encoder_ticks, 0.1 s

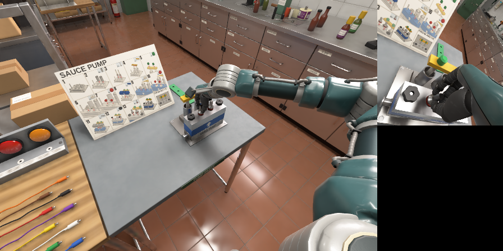R joints 88 69 -97 109 55 -54 55, 569 -279 999, 3 1 -100, 100 -4 3, 1, tips 16 34 124, 24 58 127, 5 42 120, -11 43 56, -22 42 51. Torso joints 751. Base. Head -23 49. Camera 125 -35 1470, 61 -26 -75, -39 -92 0
3044,2833,941,3285,2671,1428,2675,1,16,34,124,24,58,127,5,42,120,-11,43,56,-22,42,51,751,0,0,2048,1787,2602

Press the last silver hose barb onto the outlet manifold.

3044,2832,940,3285,2672,1427,2674,7,16,30,124,23,63,127,4,49,121,-10,43,56,-22,42,51,751,0,0,2048,1786,2601
